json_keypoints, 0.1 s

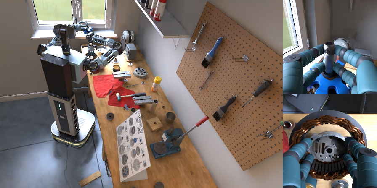R 362 -67 137, 0 0 -100, 81 58 0, 59, tips 18 -40 137, 19 35 138, -19 34 139, -19 -40 138. L 544 62 351, 82 -57 0, -57 -82 0, 8, tips 18 11 130, 19 -13 131, -19 -14 131, -19 12 130. Base. Camera -1021 -754 1281, 69 4 -72, 25 -95 19
{"right": {"points": [362.5, -67.1, 256.7, 330.2, -90.0, 136.7, 394.4, -43.9, 136.7], "thumb": [17.8, -40.2, 137.5], "index": [18.6, 35.0, 138.5], "middle": [-18.6, 34.4, 138.7], "ring": [-18.6, -40.3, 138.1]}, "left": {"points": [445.7, 130.4, 351.5, 536.5, 50.7, 351.3, 552.5, 73.9, 351.2], "thumb": [18.1, 11.0, 130.1], "index": [18.6, -13.4, 130.6], "middle": [-18.6, -14.1, 130.7], "ring": [-18.6, 11.9, 130.2]}, "base": [0.0, 0.0, 0.000]}

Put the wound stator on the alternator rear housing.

{"right": {"points": [360.7, -67.2, 260.4, 307.2, -105.4, 140.4, 414.0, -28.5, 140.5], "thumb": [30.7, -93.9, 111.0], "index": [18.6, 104.0, 102.5], "middle": [-18.6, 103.6, 102.7], "ring": [-18.6, -103.5, 101.9]}, "left": {"points": [443.8, 130.5, 354.7, 536.9, 54.1, 355.2, 548.3, 70.5, 355.2], "thumb": [18.6, -11.0, 117.9], "index": [18.6, 22.0, 108.0], "middle": [-18.6, 21.6, 107.9], "ring": [-18.6, -21.0, 108.5]}}
